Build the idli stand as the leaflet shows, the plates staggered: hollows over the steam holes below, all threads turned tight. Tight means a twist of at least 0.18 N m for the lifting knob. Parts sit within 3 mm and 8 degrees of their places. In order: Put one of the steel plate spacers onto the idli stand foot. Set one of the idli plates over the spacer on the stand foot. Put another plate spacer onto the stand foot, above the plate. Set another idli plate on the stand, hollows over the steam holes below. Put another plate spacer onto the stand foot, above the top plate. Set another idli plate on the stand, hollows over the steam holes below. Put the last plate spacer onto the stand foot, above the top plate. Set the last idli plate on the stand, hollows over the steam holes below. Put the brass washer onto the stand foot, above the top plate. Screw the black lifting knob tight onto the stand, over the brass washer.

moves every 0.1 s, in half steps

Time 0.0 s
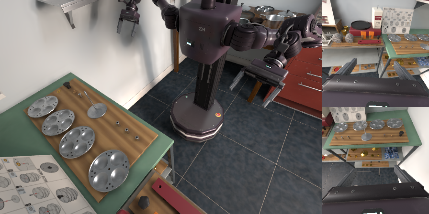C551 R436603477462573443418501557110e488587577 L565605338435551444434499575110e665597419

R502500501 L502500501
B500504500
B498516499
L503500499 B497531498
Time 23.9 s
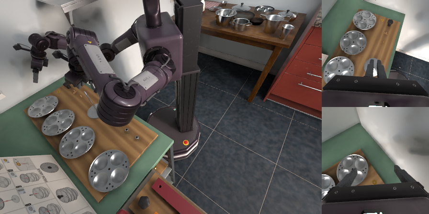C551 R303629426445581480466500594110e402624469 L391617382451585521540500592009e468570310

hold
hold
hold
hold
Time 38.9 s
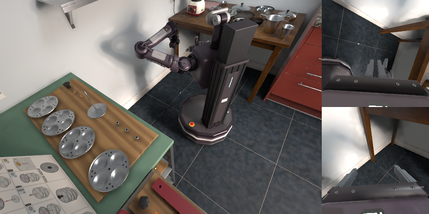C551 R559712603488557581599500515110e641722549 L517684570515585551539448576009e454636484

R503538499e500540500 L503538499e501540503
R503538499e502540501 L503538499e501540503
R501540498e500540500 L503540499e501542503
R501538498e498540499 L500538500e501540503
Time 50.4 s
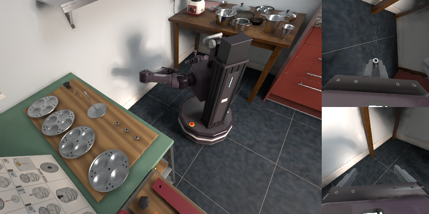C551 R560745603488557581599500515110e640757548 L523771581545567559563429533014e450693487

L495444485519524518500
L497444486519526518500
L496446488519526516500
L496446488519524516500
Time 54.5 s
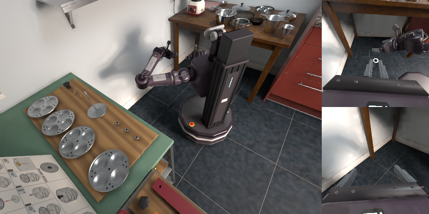C551 R560730603488557581599500515110e639745548 L518697567559553561572501430014e450677454

R501456498e496462499 L503456499e499460504
R502458501e500460500 L503460499e499458502
R502460501e502460501 L503460499e499458502
R503460499e502460501 L503458499e499460502
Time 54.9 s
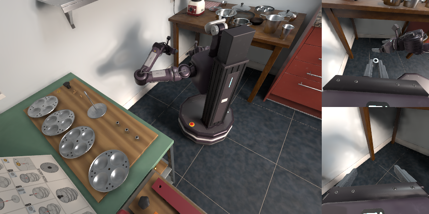C551 R559721603488557581599500515110e638736548 L518688567559553561572501430014e450668455

R503458499e500460500 L501460498e499460502
R503458499e500460500 L501458498e499458502
R500460500e502458501 L502460501e499458502
R500460500e501458503 L502458501e499458504
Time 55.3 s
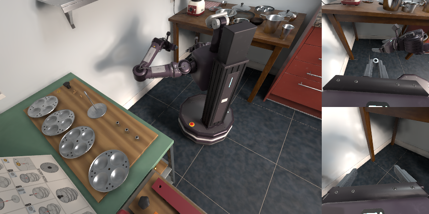C551 R559711603488557581599500515110e638727548 L518679567559553561572501430014e450659455

R503460499e502460501 L503458499e499460502
R503460499e502460501 L503460499e499460502
R503458499e498460499 L501458498e499460502
R501458498e500458500 L501458498e499458502
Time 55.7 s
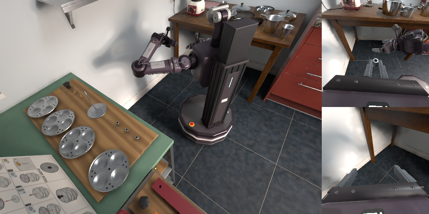C551 R560702603488557581599500515110e638718548 L518670567559553561572501430014e450650455

R501456498e499458502 L503456499e499456502
R502458501e499460502 L503458499e499458502
R502460501e500460500 L503460499e499460502
R503460499e502458501 L503460499e499458502
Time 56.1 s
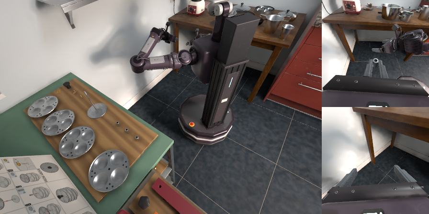C551 R559693603488557581599500515110e638709548 L518661567559553561572501430014e450641455

R503456499e500458500 L503456499e499456502
R503458499e500458500 L503456499e499458502
R501456498e499458502 L501456498e499458502
R501458498e499458502 L501458498e499458502
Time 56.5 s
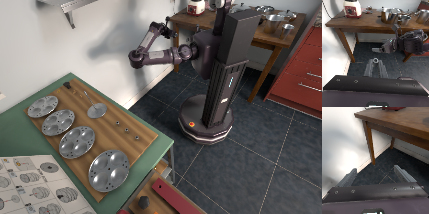C551 R559684603488557581599500515110e638700548 L518652567559553561572501430014e450632455

R503458499e500458500 L503458499e499456502
R502456501e500458500 L503456499e499456504
R502458501e501458503 L503458499e499456504
R503460499e502460501 L503460499e499458502
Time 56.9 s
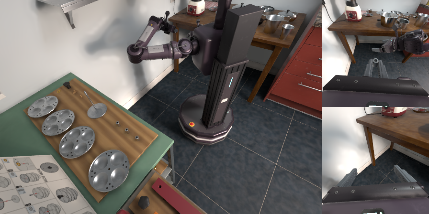C551 R559675603488557581599500515110e638691548 L518643567559553561572501430014e450623455

R503458499e500460500 L503458499e499460502
R503458499e500458500 L503458499e499458504
R501456498e499458502 L503456499e499456502
R503458499e499460502 L503458499e499458502
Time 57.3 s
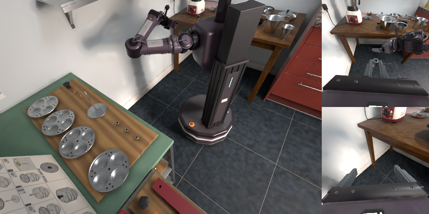C551 R559665603488557581599500515110e638681548 L518633567559553561572501430014e450613455

R503462499e502460501 L503460499e499460502
R503460499e500460500 L503458499e499460502
R503458499e499460502 L503458499e499458502
R501460498e499460502 L501460498e499460502
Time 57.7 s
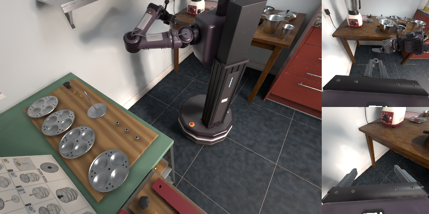C551 R560658603488557581599500515110e638673548 L518626567559553561572501430014e450605455

R503460499e499460502 L503460499e499460502
R503460499e500460500 L503460499e499458504
R503462499e504458501 L503462499e499460502
R503468499e507456505 L503468499e499460502
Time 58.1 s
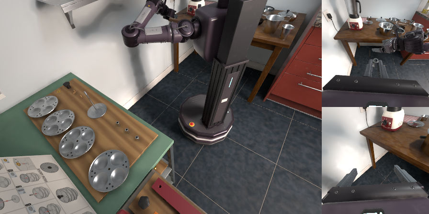C551 R560648603488557581599500515110e639664548 L518616567559553561572501430014e450596455

R503474499e509460505 L503474499e500466500
R501482498e503474503 L503480499e499476502
R502488501e499488502 L503486499e499488502
R502492501
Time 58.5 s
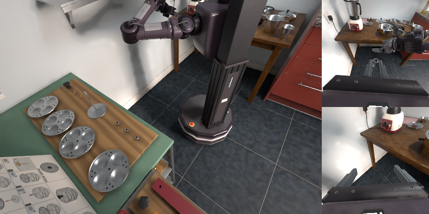C551 R559645603488557581599500515110e640658548 L518613567559553561572501430014e450591454

hold
hold
hold
B501501502
B502503508
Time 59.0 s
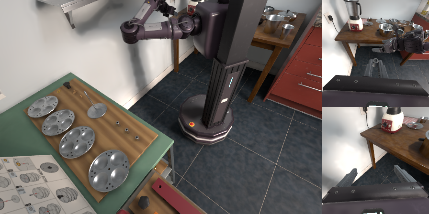C551 R559645603488557581599500515110e639658548 L518613567559553561572501430014e450591454

L501498498 B504506516
B507510524
B509513530
B510515536
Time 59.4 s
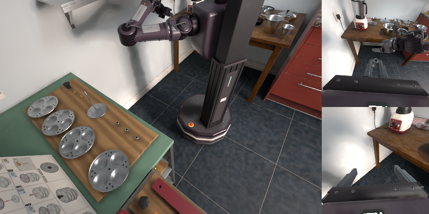C551 R545645603482557580598500522110e629658553 L506613563554553565577501436014e446591446

B511517542
B513519548
B514522554
B515524559
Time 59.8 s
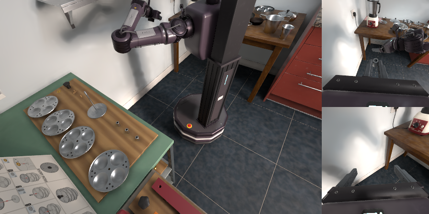C551 R517645598470557576593500536110e607658562 L484613554544553572585501448014e442591429

B517526563
B518528568
B518530572
B519531575
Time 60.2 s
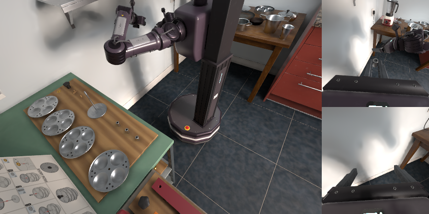C551 R477645584455557568584500555110e573658568 L454613534528553580594501467014e439591403

B520532577
B520532579
B520533581
B521534581
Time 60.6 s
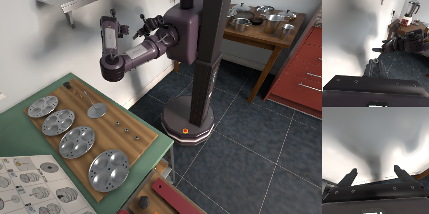C551 R435645558440557555568500574110e532658565 L426613504508553584600501491014e443591373

B521534581
B521534581
B520533581
B520533579
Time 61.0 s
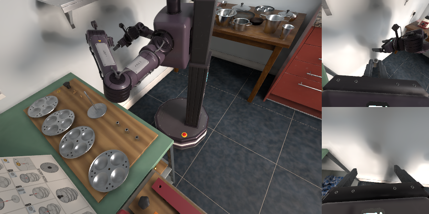C551 R404645526429557541550500587110e493658553 L407613471489553584599501513014e455591344

R504498501 B520532577
B519531574
B518529571
B517527567
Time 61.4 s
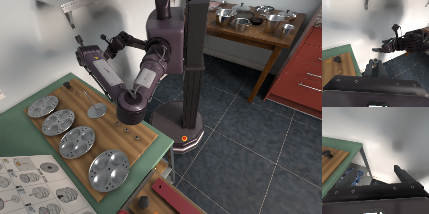C551 R378645480421557521525500597110e460658533 L395613428467553578592501538014e471591321

B516526563
B515524559
B514521553
B513519548
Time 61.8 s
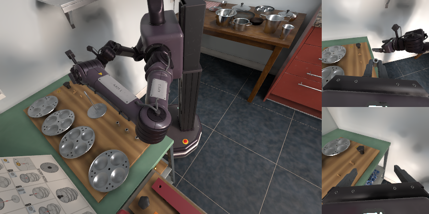C551 R367645445418557506507500600110e438658512 L394613397453553571584501555014e488591306

B512517542
B510514536
B508512529
B506509522
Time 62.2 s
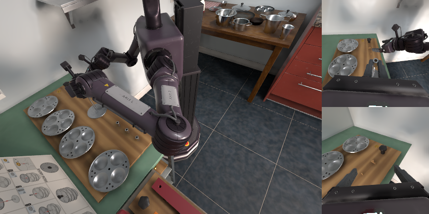C551 R364645423418557496495500600110e427658497 L395613377445553565577501564014e500591298

B504506516
B503503509
hold
hold
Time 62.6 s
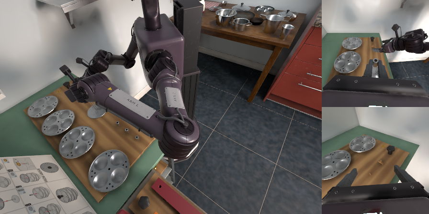C551 R363645416418557494492500600110e424658493 L396613372443553563575501567014e503591296

hold
hold
hold
hold
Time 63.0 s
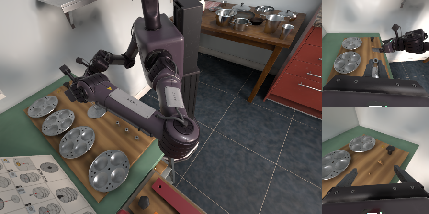C551 R363645417418557494492500600110e424658493 L396613373443553563575501566014e503591296

hold
L498498512
L495500522
L493500529
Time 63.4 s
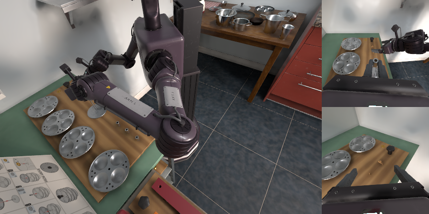C551 R363645417418557494492500600110e424658493 L395613375443553563575501566014e502590296

L492500533
L493500531
L495500524502500501500
L498498514
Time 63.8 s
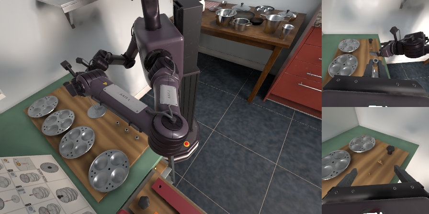C551 R363645417418557494492500600110e424658493 L393613381443553564575500567014e497587296

hold
hold
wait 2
L502508501498498499500
L502516499
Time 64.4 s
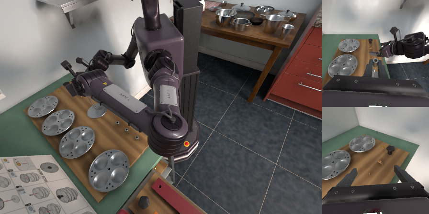C551 R363645417418557494492500600110e424658493 L393614381443553563574500567014e496586296

L502520499
L502520501
L502518501
L501514502
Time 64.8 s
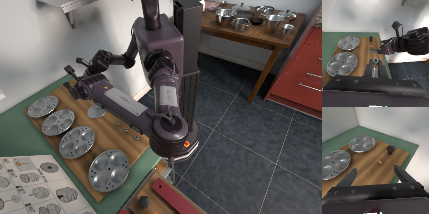C551 R363645417418557494492500600110e424658493 L394618380443553563574500567014e497588296

L501506502
hold
hold
hold
L501510502
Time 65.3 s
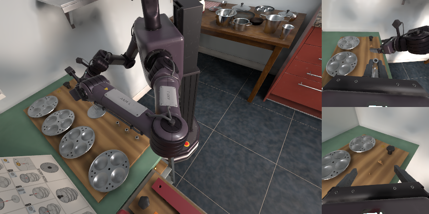C551 R363645417418557494492500600110e424658493 L393620380443553563574500567014e497588296

L501526502501500498500
L501544502
L501556502
L503564503
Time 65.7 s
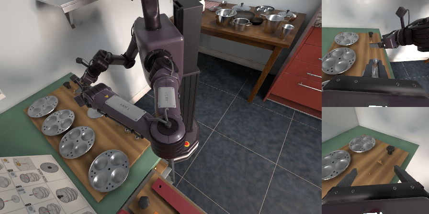C551 R363645417418557494492500600110e424658493 L393629380444554563574499567014e497590296

L504566501
L502566501
L501566502e486502498
L501566502e482508499
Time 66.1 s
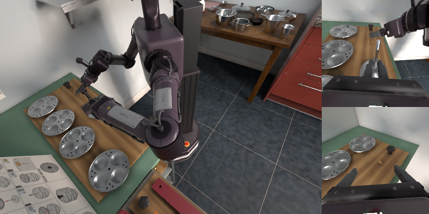C551 R363645417418557494492500600110e424658493 L394645380444553563574499567014e495592296

L501562502
L504548501
L504530501499500502522
L503516503
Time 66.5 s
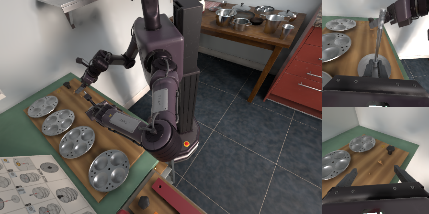C551 R363645417418557494492500600110e424658493 L394656380443553563574500567014e492595296

hold
hold
hold
hold
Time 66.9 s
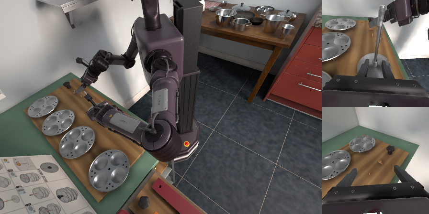C551 R363645417418557494492500600110e424658493 L394656380443553563574500567036e492595296

hold
hold
R487500500499498498460 L507484496
R471502498498496493460 L514466488501500498506
R452504494495492488460 L517442484501496496500
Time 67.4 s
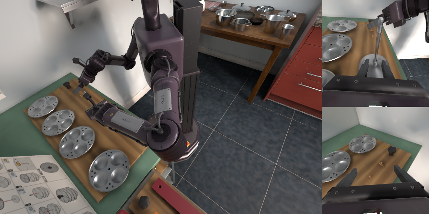C551 R360645416420559492491501600110e424659491 L395653379443553563574499567036e496595296

R433506492494488486500 L515420486501492496500
R419508492493486483460 L509404490502486492500
R413506490491486481460 L501398496503482490500
R411506490491486481466 L492396500504480489500
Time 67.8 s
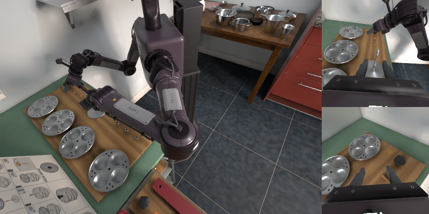C551 R340648414432570480481509598055e426661476 L397630376440556557565493575042e503594296

R411508490491486481500 L479402502504480489500
R411506490491486481500 L451422502503480490500e436442503
R411506490491486481500 L422450503503482490500
R411506490491486481500 L403478502503482490500
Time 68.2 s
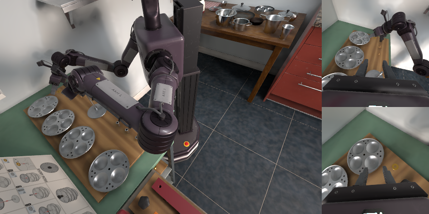C551 R319650411447578468472520594042e418651461 L383615376436559549553486584042e490583297

R413504490491484481500 L399504503504482489500
R419500490493486483500 L401522503504478489500
R429498493494488486500 L405534502504474489500e406474534
R448498499495492488500 L410544500504470487500e411478540
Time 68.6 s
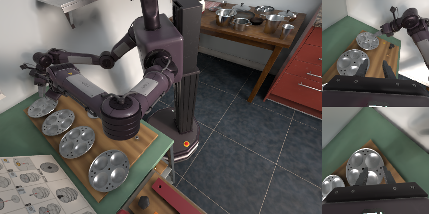C551 R304652409461583460466528590042e402632459 L363620376435564541538480590042e469575303

R466496500496496493500 L415548499505468485500
R485496502499498498500 L417552498505468485500
R497496503 L417554498505468485500
L419554498505468483500
